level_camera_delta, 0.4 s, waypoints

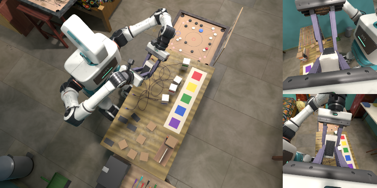R -51 980 467, 42 75 51, 76 1 -65, 37. L -43 1018 477, -48 67 -57, -76 0 65, 49. Base. Camera 1416, -7 95 32, 100 7 0

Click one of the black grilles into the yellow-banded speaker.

R500501501499500500490 L495494496499500500490 B500500500
